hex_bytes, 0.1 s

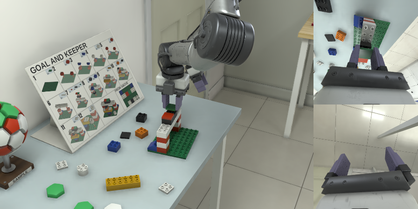R 205 808 1562, 43 85 -28, -20 -22 -96, 94. L 46 613 1061, 0 100 0, 94 0 -34, 31. Base. Camera 1492, 0 50 87, 100 1 0

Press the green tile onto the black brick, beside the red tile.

8008008008008008000007FB7F581A800800800FF7800800800
